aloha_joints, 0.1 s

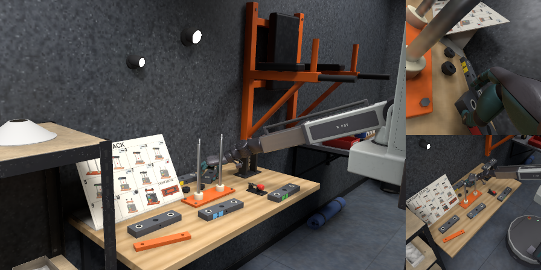R joints -24 69 180 55 -22 -81, 733 377 34, 38 14 -91, 49 81 33, 57, tips 14 12 122, 24 84 123, 6 84 123, -9 32 79, -18 32 70. Torso joints 700. Base. Camera -484 1373 586, 77 -61 -21, -62 -79 2
[-0.417, 1.205, 0.180, 0.958, -0.378, -1.407, 0.61, 0.014, 0.012, 0.122, 0.024, 0.084, 0.123, 0.006, 0.084, 0.123, -0.009, 0.032, 0.079, -0.018, 0.032, 0.070, 0.700, 0.000, 0.000, 0.000]

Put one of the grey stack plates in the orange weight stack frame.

[-0.416, 1.207, 0.178, 0.959, -0.380, -1.411, 0.64, 0.012, 0.011, 0.122, 0.024, 0.088, 0.123, 0.006, 0.088, 0.123, -0.009, 0.031, 0.077, -0.018, 0.033, 0.071, 0.700, 0.000, 0.000, 0.000]
